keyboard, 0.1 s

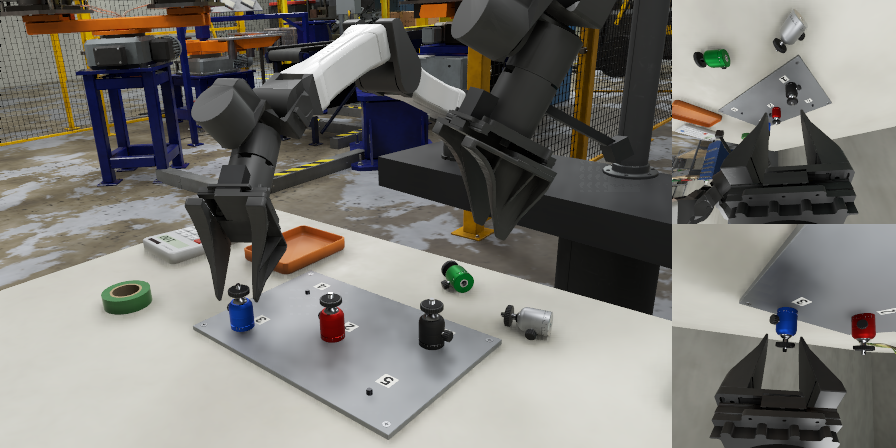R -128 299 609, -15 61 -78, 98 -1 -19, 42. L 159 221 589, -48 87 -12, 25 1 -97, 44. Camera 354, -2 34 94, 100 5 0

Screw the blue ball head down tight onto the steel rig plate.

R> e6 x28
